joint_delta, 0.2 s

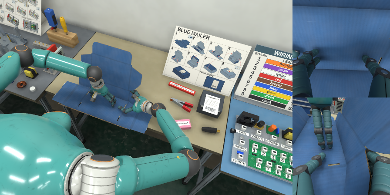R joints 47 56 -56 92 125 -31 3, 498 -89 837, 25 85 -45, 96 -16 23, 80, tips 0 -49 146, 12 49 147, -12 48 147. L joints 86 34 -84 92 75 -74 -12, 463 29 819, 10 -1 -99, 1 100 -1, 108, tips 0 62 146, 12 -64 146, -12 -62 147. Torso joints 473. Base. Camera -74 -380 1734, 57 17 -80, 36 -93 5

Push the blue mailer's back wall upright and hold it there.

R493519484552449573509499t500500500i500498500m500500500 L498493491494490497510500t500500500i500502500m500500500 B500500500
